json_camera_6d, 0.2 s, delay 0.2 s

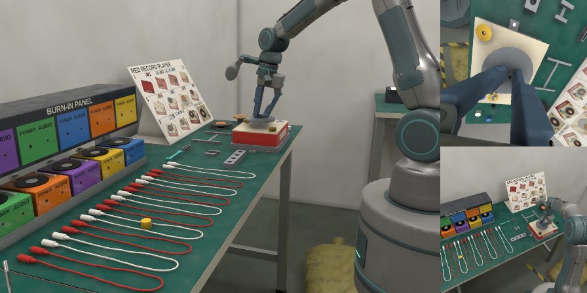R 130 -109 1325, -17 92 34, -92 -27 27, 14. Base. Camera 382, -1 -96 -29
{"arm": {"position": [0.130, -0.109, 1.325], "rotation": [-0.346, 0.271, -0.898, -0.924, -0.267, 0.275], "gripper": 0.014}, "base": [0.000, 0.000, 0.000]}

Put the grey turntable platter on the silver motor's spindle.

{"arm": {"position": [0.130, -0.090, 1.331], "rotation": [-0.346, 0.271, -0.899, -0.924, -0.265, 0.276], "gripper": 0.000}, "base": [0.000, 0.000, 0.000]}
